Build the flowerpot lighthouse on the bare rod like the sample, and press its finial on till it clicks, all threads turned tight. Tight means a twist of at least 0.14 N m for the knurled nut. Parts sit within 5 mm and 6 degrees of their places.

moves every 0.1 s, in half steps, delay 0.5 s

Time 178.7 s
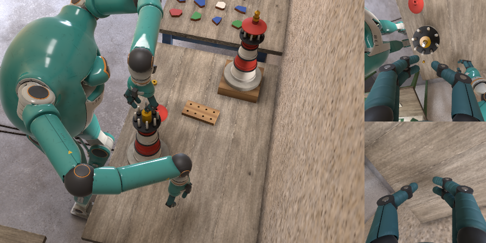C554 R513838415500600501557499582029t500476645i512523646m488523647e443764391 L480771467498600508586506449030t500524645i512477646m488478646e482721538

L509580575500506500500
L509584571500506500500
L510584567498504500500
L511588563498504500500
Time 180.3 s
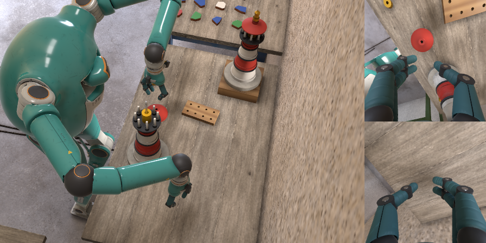C554 R513838415500600501557499582029t500476645i512523646m488523647e443764391 L489833523500600502575501434034t500526645i512475646m488475646e501748592

L500530502
hold
hold
hold
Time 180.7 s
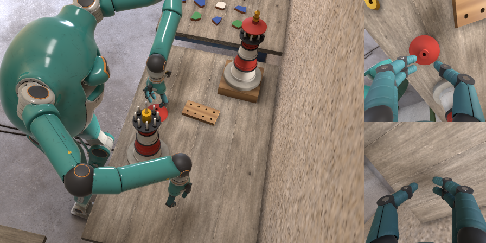C554 R513838415500600501557500582029t500476645i512523646m488523647e443764391 L489853528500600501572500431034t500526645i512475646m488475646e502760594

L500514500500500502500t500496500i500504500m500503500
L502528500t500495500i500505500m500504500
L500530500m500504500
L500522500t500495500i500505500m500504500
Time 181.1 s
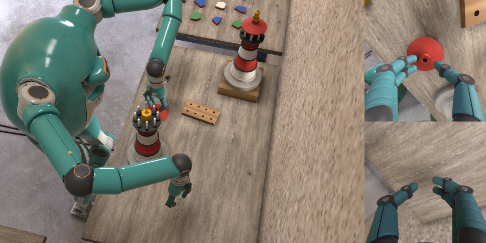C554 R513838415500600501557499582029t500476645i512523646m488523647e443764391 L489857528501600500572499431034t500526645i512475646m488475646e503763593

L500512500t500496500i500505500m500504500
Lt500496500i500505500m500504500
Lt500495500i500505500m500504500
Lt500501500i500505500m500504500
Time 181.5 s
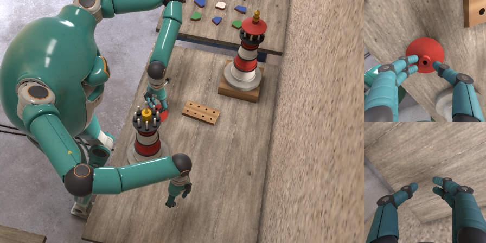C554 R513838415500600501557500582029t500476645i512523646m488523647e443764391 L490862528500600500572500431026t500522645i512479646m488478646e503766593

Lt500501500i500506500m500504501
Li500507499m500505500
L502492498i500507499m500500499
L502482498t500492498i500505498m500503499
L500462500t500486495i500506497m500507497
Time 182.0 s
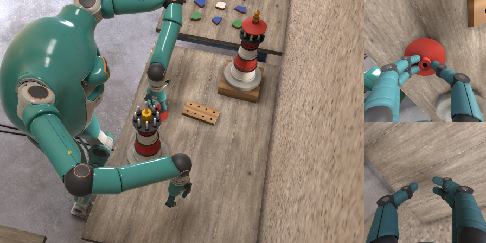C554 R513838415500600501557499582029t500476645i512523646m488523647e443764391 L489863529500600500572500431020t500520646i512482647m488483647e503767593

L502446498t500482493i500508496m500511496
L512436492i500510496m500511496e495452503
L525430484t500493497
L528438483t500509505i500495503m500494503
L516470491t500504503i500497502m500497502
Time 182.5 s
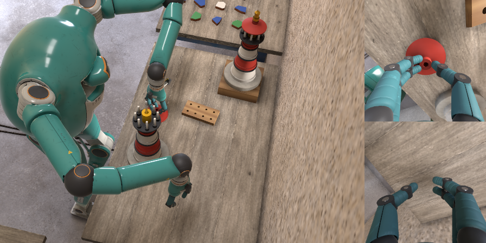C554 R513838415500600501557500582029t500476645i512523646m488523647e443764391 L490860528500600500572500431014t500518645i512488647m488485646e503764594

L505492497t500506505i500495503m500495503
Lt500499500i500501500m500501500
R500500500 L500500500t500502502i500498501m500498501
L500484500t500498499i500502499m500501499
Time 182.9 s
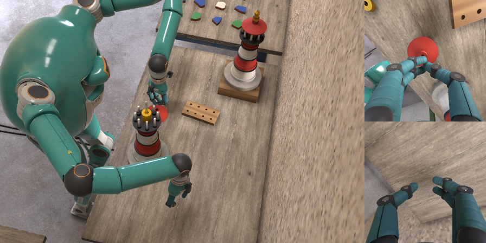C554 R513838415500600501557499582029t500476645i512523646m488523647e443764391 L493846526501600500572499431000t500505640i512496643m488495643e502755594

L500462498t500502501i500498501m500498501
L499434494t500501501m500499501
L496416487t500501501
L495406481
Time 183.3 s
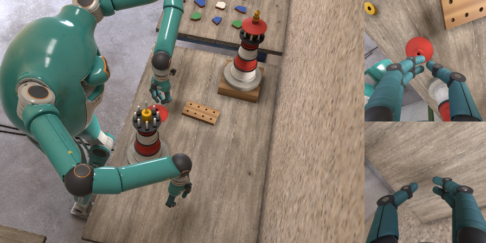C554 R513838415500600501557499582029t500476645i512523646m488523647e443764391 L494844525500600500572500431001t500510644i512492646m488491645e502754594

L494404477e488444490
L495402473e487444483
L494402468e487450479
L492404464e489456474
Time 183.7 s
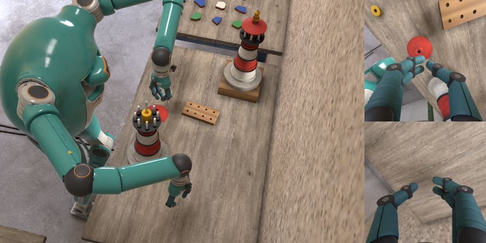C554 R513838415500600501557499582029t500476645i512523646m488523647e443764391 L494833524500600500572499431004t500511645i512491646m488490646e500747595

L491408460e488456467
L492408456
L491410452
L489416449
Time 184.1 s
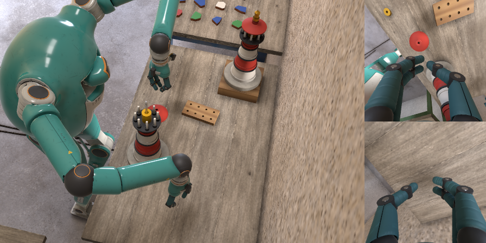C554 R513838415500600501557500582029t500476645i512523646m488523647e443764391 L493812519501600500573499431004t500511645i512490647m488490647e497736592

L488414445
L486420441
L486424434
L485432428
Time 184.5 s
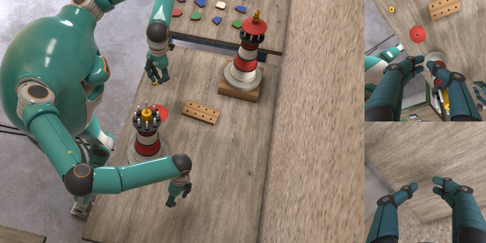C554 R513838415500600501557499582029t500476645i512523646m488523647e443764391 L491791510501600500573500431004t500511645i512490647m488490647e494726584

L484440420
L482468418
L482498418e476496418
L489522439
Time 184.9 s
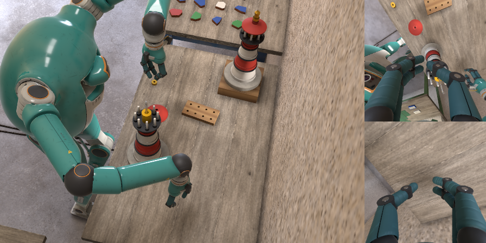C554 R513838415500600500557500582029t500476645i512523646m488523647e443764391 L488773498500600500573500431004t500511645i512490647m488490647e491719571

L494536466
L498530487
hold
hold
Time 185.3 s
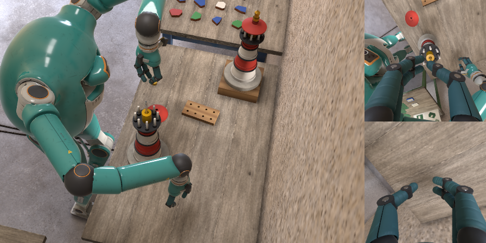C554 R513838415500600500557500582029t500476645i512523646m488523647e443764391 L485763480500600500573500431004t500511645i512490647m488490647e486716552

hold
L512490510t500502500i500498500m500499500
L526484523t500510500i500490500m500490500
L540510540t500515500i500485500m500485500
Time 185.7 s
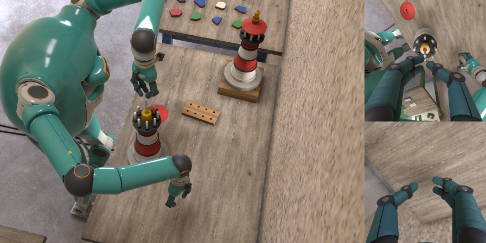C554 R513838415500600501557500582029t500476645i512523646m488523647e443764391 L483769473501600500573500431004t500511645i512490647m488490647e486718548

L546548551m500487500
L545572557
L536580557
L528586558
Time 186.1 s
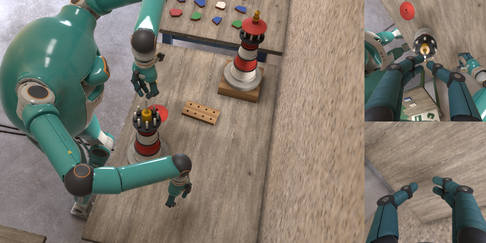C554 R513838415500600501557499582029t500476645i512523646m488523647e443764391 L485768475501600500573500431006t500512645i512489647m488489647e486718551

L521586555
L514590555e519534550
L510592555e515532550
L506590554
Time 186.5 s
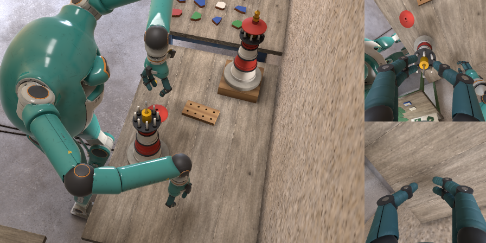C554 R513838415500600501557499582029t500476645i512523646m488523647e443764391 L494779486500600500573500431033t500526645i512476647m488476647e493724563

L502590553
L496592554
L492592553
L488594553
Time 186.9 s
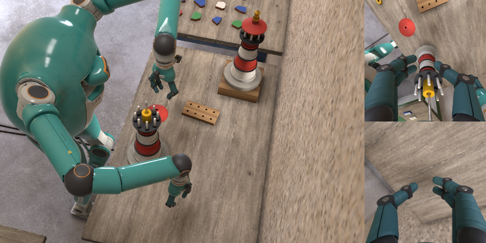C554 R513838415500600501557499582029t500476645i512523646m488523647e443764391 L498798498501600500572500431034t500526645i512475647m488475647e498732575

L485592550
L479592549e506540525
L477592547e504540521
L476590540
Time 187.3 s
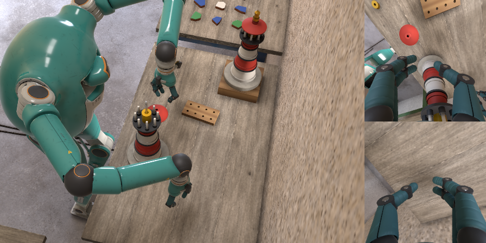C554 R513838415500600501557499582029t500476645i512523646m488523647e443764391 L498820511500600500572500431034t500526645i512475647m488475647e501741584

L477584535
L483570525
L489552514
L495528505
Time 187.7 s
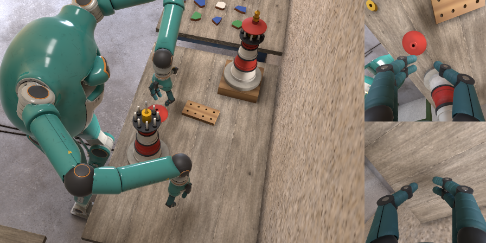C554 R513838415500600501557500582029t500476645i512523646m488523647e443765391 L494838521500600500572500431034t500526645i512475647m488475647e502751590

hold
hold
hold
L502514500t500495500i500505500m500505500
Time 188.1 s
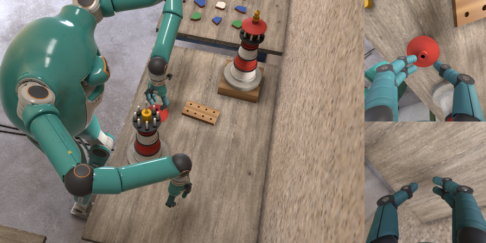C554 R513838415500600501557500582029t500476645i512523646m488523647e443764391 L490855528500600500572500431034t500526645i512475647m488475647e503761592

L502528498
L500530500t500495500i500505500m500505500
L500520500500500498500t500495500i500505500m500505500
L500510500t500495500i500505500m500505500
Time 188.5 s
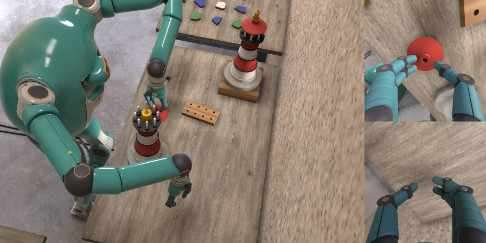C554 R513838415500600501557499582029t500476645i512523646m488523647e443764391 L490857528500600500572500431034t500526645i512475647m488475647e503762592

L498504500t500495500i500505500m500505500
Lt500499500i500506500m500505500
Lm500506500
Lt500500499i500507499
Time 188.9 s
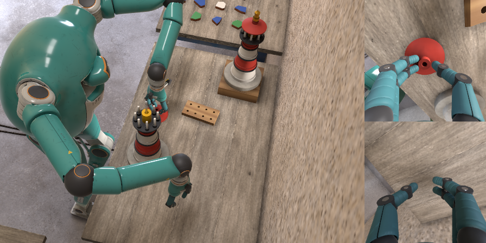C554 R513838415500600501557500582029t500476645i512523646m488523647e443764391 L490863528501600500572499431023t500521645i512480647m488480647e503765591

L502502498i500507499m500507499
L502494498t500495498i500505498m500504498e500490498
L502482498t500488496i500508497m500507497
L500462498t500482494i500510496m500510496
L502446498i500511495m500512495
L512434492t500484494
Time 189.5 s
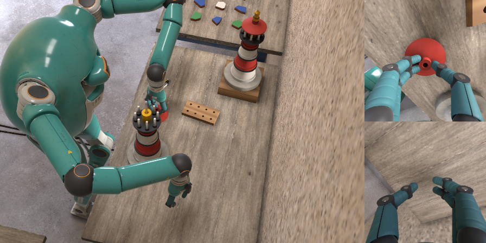C554 R513838415500600501557500582029t500476645i512523646m488523647e443764391 L490863528501600500572500431019t500521646i512484648m488484647e503766591

L523428484i500512495
L537418476e492446497
L544414469e492446490
L545412464e493452484
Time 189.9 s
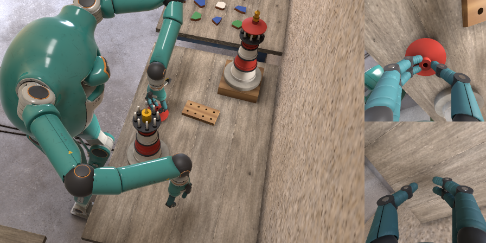C554 R513838415500600501557499582029t500476645i512523646m488523647e443764391 L490857528501600500572499431015t500518645i512486647m488485647e503760592

L544412461
L542412461
L540410459
L535410455
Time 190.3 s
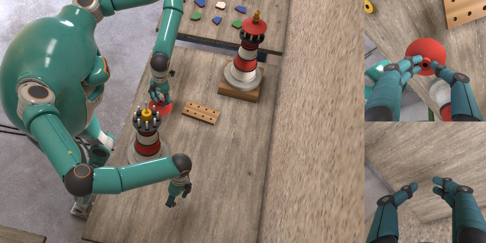C554 R513838415500600501557499582029t500476645i512523646m488523647e443764391 L496841524501600500572499431015t500518645i512487647m488485647e501749592

L529408452
L525408452
L519408451500500500500
L511410449e487460449
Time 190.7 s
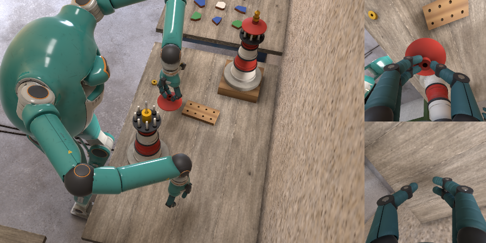C554 R513838415500600501557500582029t500476645i512523646m488523647e443764391 L506822516501600500572499431015t500518645i512487647m488485647e500741587

L504410446
L490412443
L480412443
L466422443
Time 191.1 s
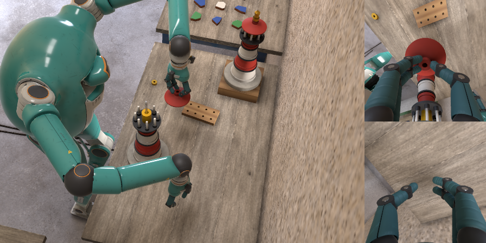C554 R513838415500600500557500582029t500476645i512523646m488523647e443764391 L512802505501600500572499431015t500518645i512487647m488486647e499734578

L454428443
L437440444
L426452448
L419472455
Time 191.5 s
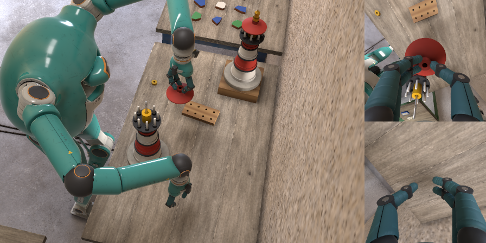C554 R513838415500600501557499582029t500476645i512523646m488523647e443764391 L511782493501600500572500431015t500518645i512487647m488486647e495726565

L419492463
L438514474
L460524487
L483518495
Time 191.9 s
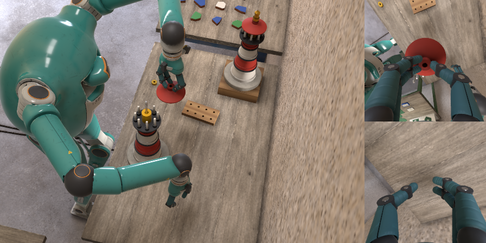C554 R513838415500600501557500582029t500476645i512523646m488523647e443764391 L500768481501600500572500431015t500518645i512487647m488486647e488719553

L496506499
hold
hold
L502502500501500504500
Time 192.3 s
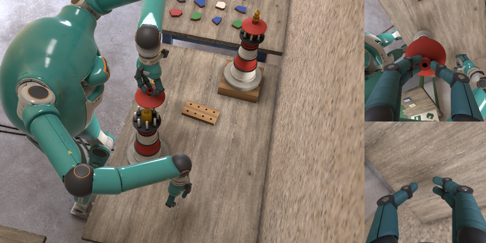C554 R513838415500600501557499582029t500476645i512523646m488523647e443765391 L485767474501600501573499431015t500518645i512487647m488486647e485717548

L502506500505500507500
L502510500
L500512500
L498520502
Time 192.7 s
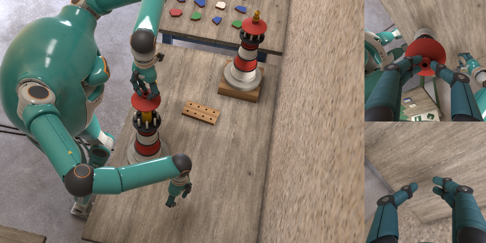C554 R513838415500600501557499582029t500476645i512523646m488523647e443764391 L483769473501600500573499431015t500518645i512487647m488486647e485717548

L500528500
L502532500e504506499
L500536500
L498548500
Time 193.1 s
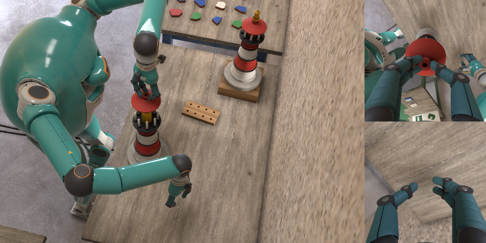C554 R513838415500600501557500582029t500476645i512523646m488523647e443764391 L483771474498600502573503431015t500518645i512487647m488486647e486719547

L500560500
L502540500
L500516500
hold
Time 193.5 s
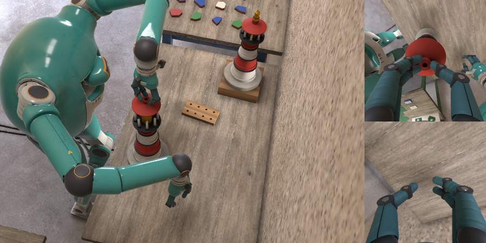C554 R513838415500600501557499582029t500476645i512523646m488523647e443764391 L484778474498600502572503431015t500518645i512487647m488486647e487721548

hold
hold
hold
L500500500t500488495i500509496m500510496
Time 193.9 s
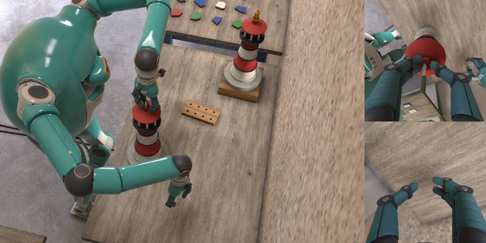C554 R513838415500600501557500582029t500476645i512523646m488523647e443764391 L484787474498600502572503431015t500518645i512487647m488486647e490724547

L500502500t500495499i500503499m500504499
Lt500501500i500499500m500499500
L500500500t500502500i500498500m500498500
L500490500t500503500i500497500m500497500
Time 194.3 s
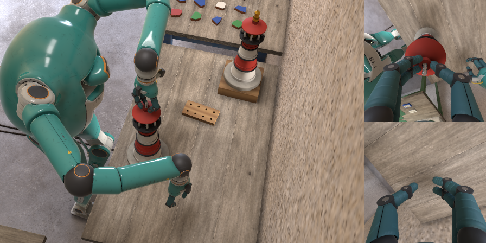C554 R513838415500600501557499582029t500476645i512523646m488523647e443764391 L483787474498600502572503431015t500518645i512487647m488486647e490724547

L500474500t500504500i500496500m500496500
L500454500t500508500i500490500m500491500
L499444504t500505500i500492500
L504450521500500498500m500495500
L509464540498500498500
L514490557496500497500
